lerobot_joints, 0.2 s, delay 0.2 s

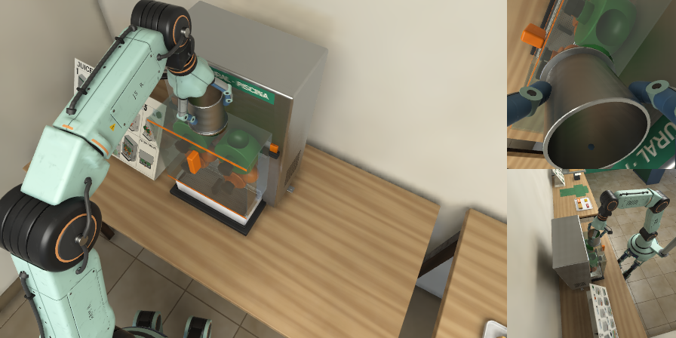R joints 17 5 66 0 82 8, 484 -143 504, 26 -13 -96, 87 -39 29, 80, tips 0 -49 146, 41 23 146, -42 23 146. Torso joints 198. Base. Camera -57 -310 1095, 53 5 -84, 12 -99 2
{"j1.pos": 16.7, "j2.pos": 4.9, "j3.pos": 66.3, "j4.pos": -0.2, "j5.pos": 82.1, "j6.pos": 8.1, "grip.pos": 56, "thumb_x.pos": 0.0, "thumb_y.pos": -49.4, "thumb_z.pos": 146.4, "index_x.pos": 41.4, "index_y.pos": 22.7, "index_z.pos": 146.3, "middle_x.pos": -41.8, "middle_y.pos": 23.3, "middle_z.pos": 146.3, "t1.pos": 198.5, "forward.pos": 0.0, "left.pos": 0.0, "turn_left.pos": 0.0}

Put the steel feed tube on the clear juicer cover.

{"j1.pos": 15.8, "j2.pos": 6.3, "j3.pos": 64.6, "j4.pos": -0.6, "j5.pos": 82.3, "j6.pos": 8.8, "grip.pos": 46, "thumb_x.pos": 0.0, "thumb_y.pos": -27.4, "thumb_z.pos": 142.4, "index_x.pos": 4.3, "index_y.pos": 6.7, "index_z.pos": 133.3, "middle_x.pos": -4.0, "middle_y.pos": 9.0, "middle_z.pos": 134.3, "t1.pos": 198.5, "forward.pos": 0.1, "left.pos": 0.0, "turn_left.pos": 0.0}
